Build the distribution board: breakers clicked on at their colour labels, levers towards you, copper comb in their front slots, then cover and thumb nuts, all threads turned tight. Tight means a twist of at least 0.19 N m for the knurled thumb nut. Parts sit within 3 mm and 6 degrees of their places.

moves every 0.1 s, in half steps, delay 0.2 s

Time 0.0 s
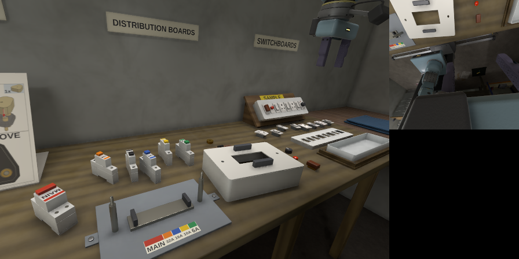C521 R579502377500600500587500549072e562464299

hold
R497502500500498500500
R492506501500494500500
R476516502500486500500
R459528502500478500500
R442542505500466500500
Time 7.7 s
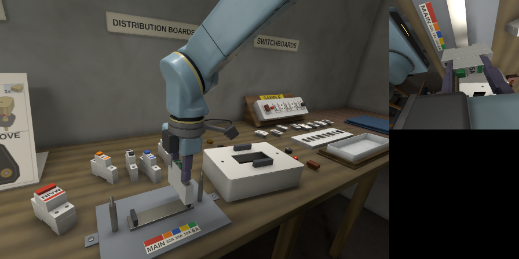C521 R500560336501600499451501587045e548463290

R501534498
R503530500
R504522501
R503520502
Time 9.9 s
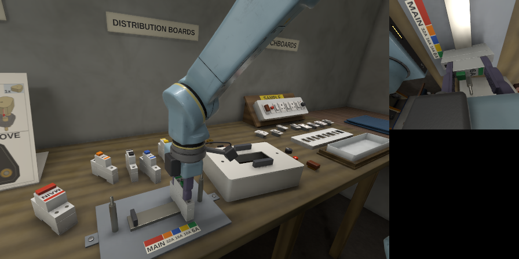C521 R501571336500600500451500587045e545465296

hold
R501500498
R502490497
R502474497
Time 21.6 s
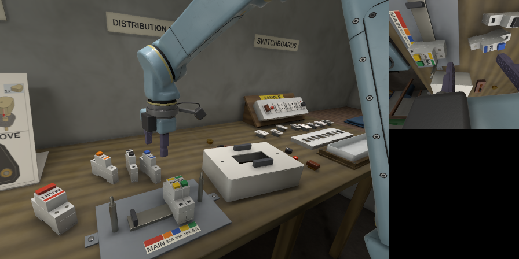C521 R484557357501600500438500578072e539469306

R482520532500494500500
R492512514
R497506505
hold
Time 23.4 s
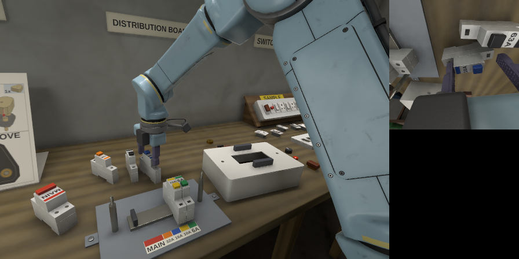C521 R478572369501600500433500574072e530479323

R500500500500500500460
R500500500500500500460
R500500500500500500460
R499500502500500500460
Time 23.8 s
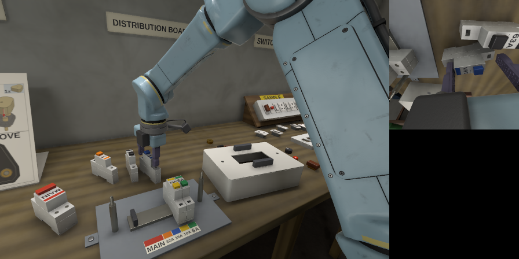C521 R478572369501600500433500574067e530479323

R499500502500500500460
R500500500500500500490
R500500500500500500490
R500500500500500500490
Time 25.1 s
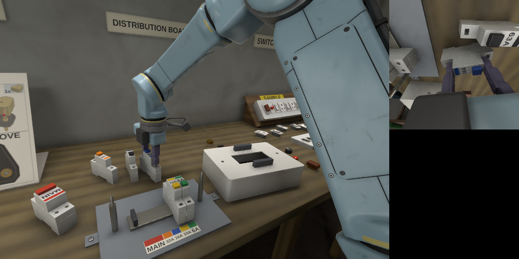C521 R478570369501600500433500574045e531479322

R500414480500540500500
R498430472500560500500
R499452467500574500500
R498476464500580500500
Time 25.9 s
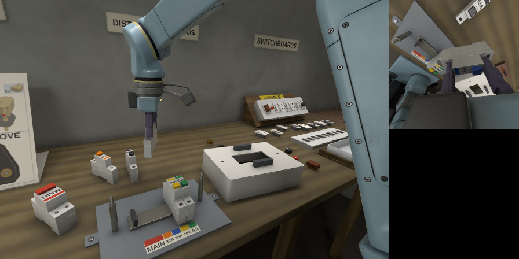C521 R477547359500600500504500600045e534470307

R499498477500588500500
R501498478500586500500
R502500480500586500500
R504500481500586500500
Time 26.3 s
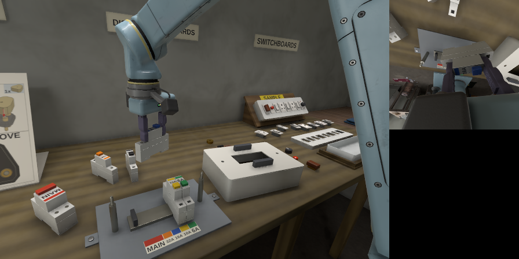C521 R477547353501600500564499577045e533469301

R507498483500586500500
R512500484500586500500
R513500485500588500500
R514498483498586499500
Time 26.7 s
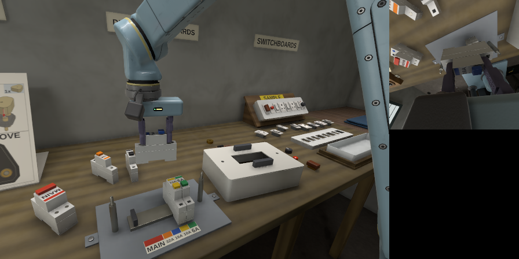C521 R477547349500600500597500523045e533467297

R517498483498586499500
R520500482501586498500
R523498482501582498500
R520502482500570500500
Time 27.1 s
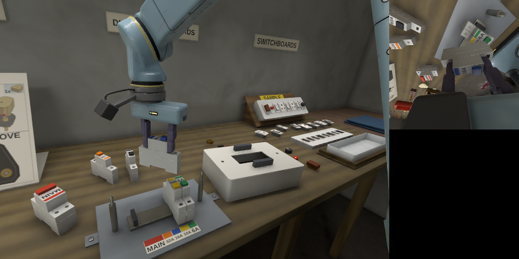C521 R481547345500600499591499459045e535466293

R518506486500558500500
R511508491500536500500
R506510495498520499500
R502508497
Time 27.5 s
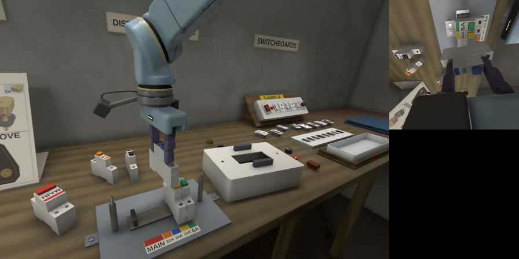C521 R485548341500600500557500418045e538465289

R501502498500502500500
hold
hold
hold
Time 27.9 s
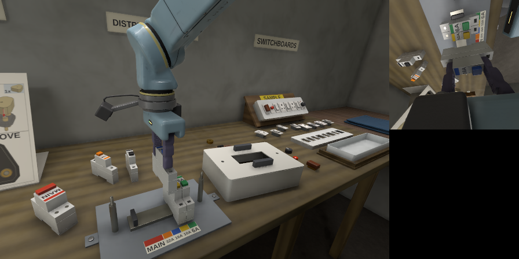C521 R486549341501600500549499413045e538465289

R500508500
R502516501
R503532502500502500500
R505544503
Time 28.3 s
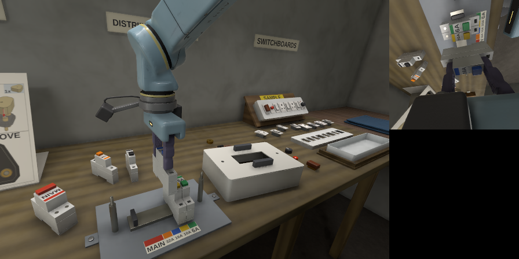C521 R486550341500600500549500413045e538465289

R505548503
R503544502
R502536501
R502528501
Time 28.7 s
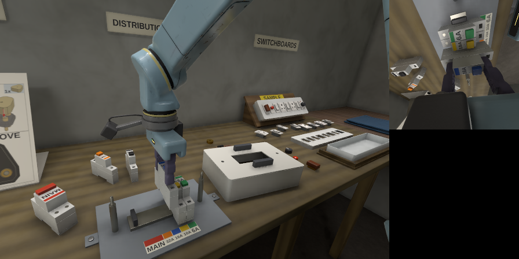C521 R487560341500600500549500413045e535466292

R503526500
R500526500
R500526500500500500500
R500528500
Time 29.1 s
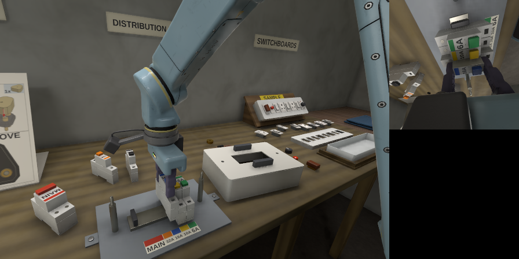C521 R487567342500600500549500413045e532467294

R500528500
R500528500
R502536501
R502538501
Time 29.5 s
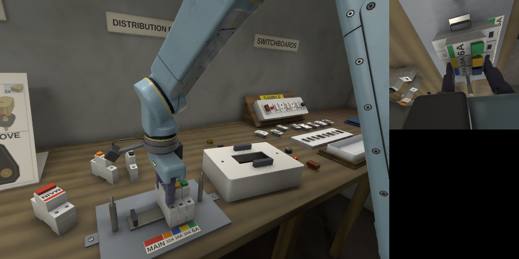C521 R487570341500600500548500413045e530468296

R502534501
R500532500
R500522500
R500508500
R500498500
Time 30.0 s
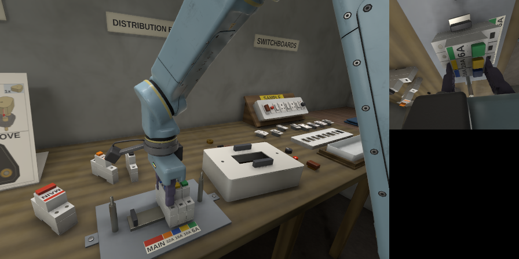C521 R487571342500600500548500412045e529468296

R500490500
R500488500
hold
hold
R500488500500500500510
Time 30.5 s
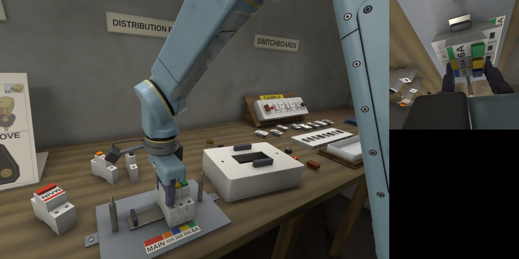C521 R487571341500600500548500412045e530468296

R500488500500500500509
hold
hold
hold
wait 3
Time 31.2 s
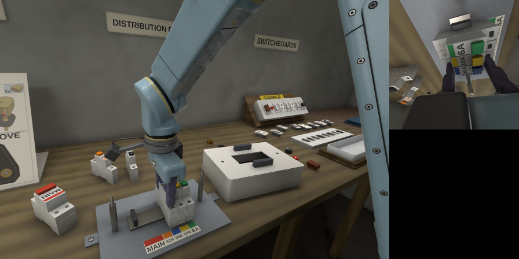C521 R487569342499600500548501412054e530468295

hold
R499502504
R499492504
R499474502
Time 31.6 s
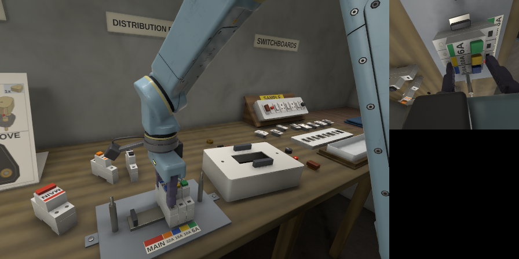C521 R487570342500600500548500412054e531468295

R498456499
R497446500500498500500
R490452507500496500518
R477468515500492500500
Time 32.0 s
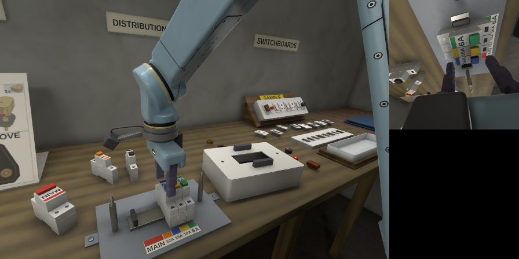C521 R486563342500600500548500412054e533467294

R456486527500486500500
R436496538500482500500
R420502546500478500500
R412502550500474500500
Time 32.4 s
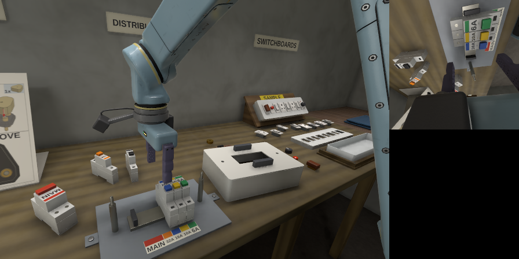C521 R479557347500600500555500417072e532467294

R405500553500472500500
R404502554502472501500
R407502554502472501500
R411502552500472500500
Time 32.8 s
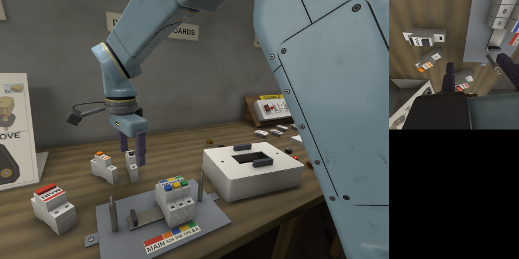C521 R460557358500600500570499429072e518476305

R419508548500474500500
R433518538502480501500
R451520527502486501500
R473518517502492501500
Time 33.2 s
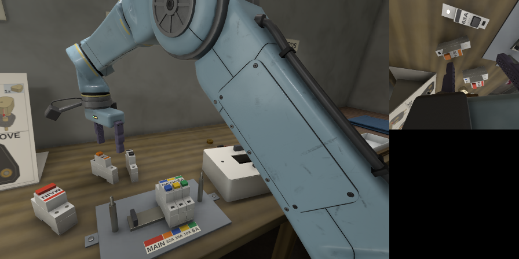C521 R442558369501600500583499444072e504489316

R487512508502496501500
hold
R497502500
hold
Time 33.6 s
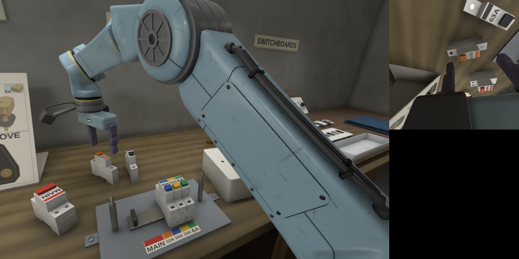C521 R436561372500600501586500449072e498497321

R500500500
hold
hold
hold
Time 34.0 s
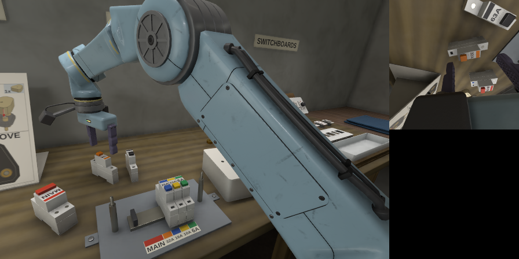C521 R436561372500600501586500449072e498497321

R500506500
R501512498
R504524498
R505532496499498502500
R505536496
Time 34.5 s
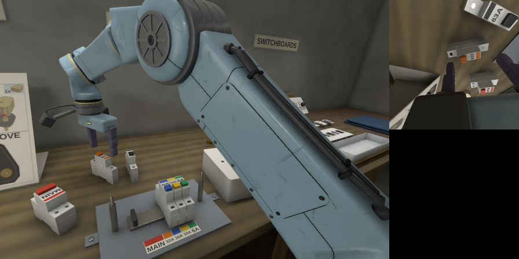C521 R436563372500600501586500449072e498497321

R505534496
R504526498
R503516500
R501506498
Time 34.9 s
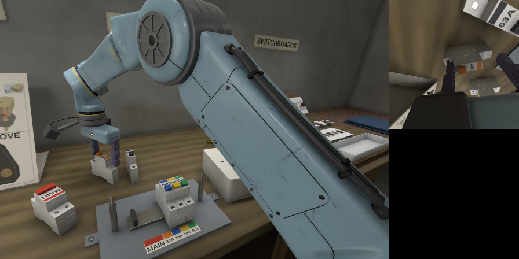C521 R438571371500600500586500450072e498497321

hold
R500500500
R500500500500500500460
R500500500498500499460
R500500500500500500460
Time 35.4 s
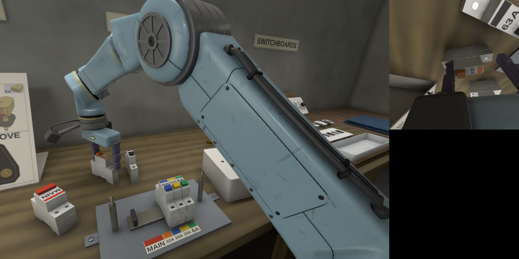C521 R438572371500600500586500450072e498497321

R500500500500500500460
R500500500500500500460
R500500500500500500490
R500500500500500500490
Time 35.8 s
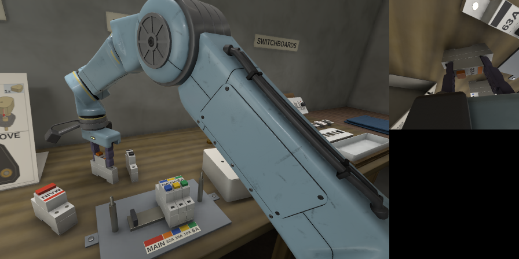C521 R438572371500600500586500450045e498498321

R500500500500500500490
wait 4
R500490500
R500476500
R501452498500496500500
R503430495500492500500
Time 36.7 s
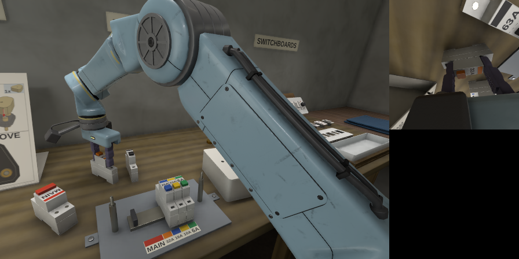C521 R438572371500600500586500450045e498498321

R510418485500478500500
R520422475500462500500
R530440465501444498500
R537462455501432498500
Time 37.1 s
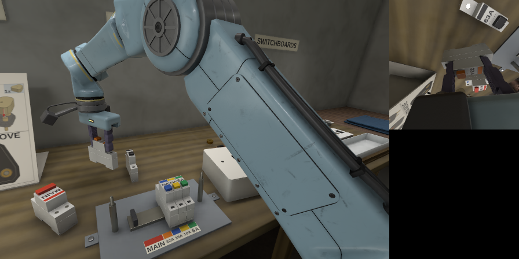C521 R439558370500600500590500457045e501493319

R542482449500424500500
R547494448500418500500
R551498446498416499500
R553498447498416499500
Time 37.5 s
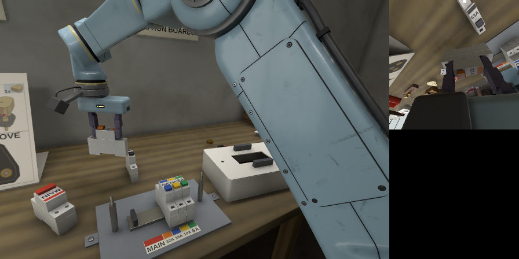C521 R446549360500600500600500504045e511483313

R555498448500416500500
R558498450500416500500
R559498452501418498500
R560498454501418498500
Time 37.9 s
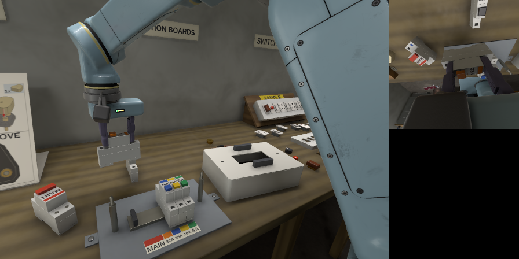C521 R458549349500600500577500563045e523474307

R560498457500416500500
R564498459500416500500
R561498463500418500500
R557498465500422500500
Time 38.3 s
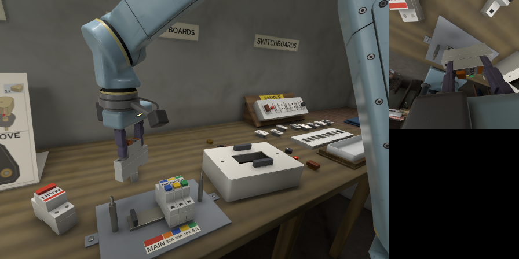C521 R471549338500600500525500597045e535468299

R550498472500432500500
R540498479500446500500
R527498487500464500500
R515498493500482500500
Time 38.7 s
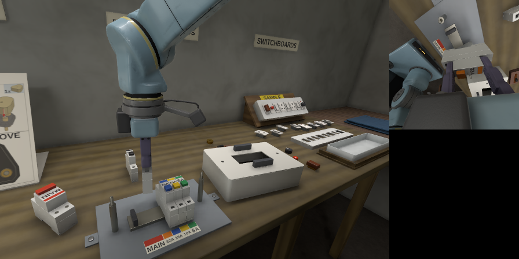C521 R483549331500600500469500595045e544464290

R504500498500492500500
hold
R500498500
hold
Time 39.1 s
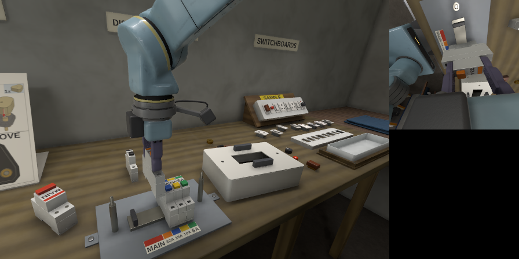C521 R487549329500600500452500588045e547463287

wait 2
R502506501
R504516501502498501500
R506532502
R508544503
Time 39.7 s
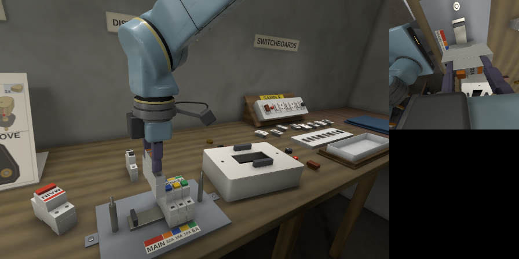C521 R487551329500600500452500588045e547463287

R506548505501500498500
R506544505
R503534502
R503528500
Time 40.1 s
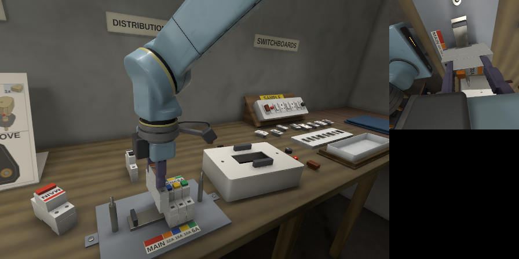C521 R488560329501600501451500587045e545464291

R500526500
R502528501
R500528500
R500526500
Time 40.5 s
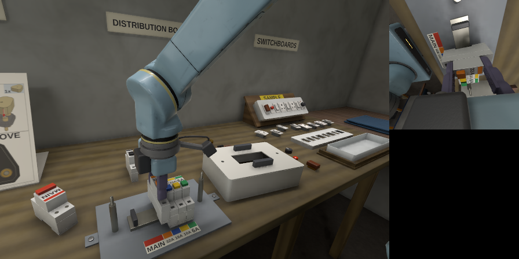C521 R489567330501600501451500587045e542465295

R500528500
R502528501
R502536501
R500538503
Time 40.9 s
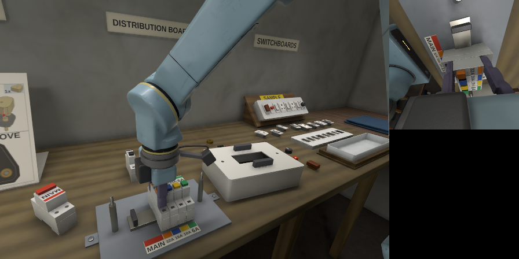C521 R489571330500600502451499587045e540466297

hold
hold
R500522500
R500508500
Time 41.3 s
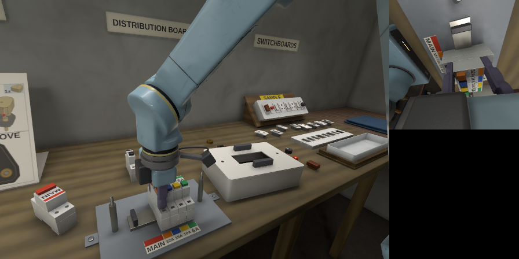C521 R489571330500600501451499587045e540466298

R500498500
R500490500
R500488500
hold
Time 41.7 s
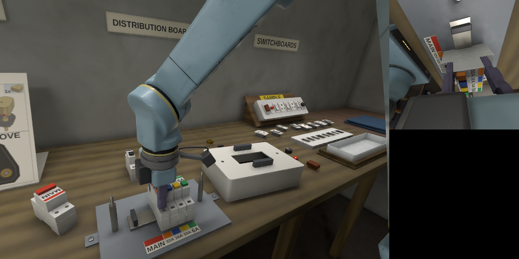C521 R489571330500600501451499587045e541466297

hold
R500490500500500500510
R500490500500500500509
hold
hold
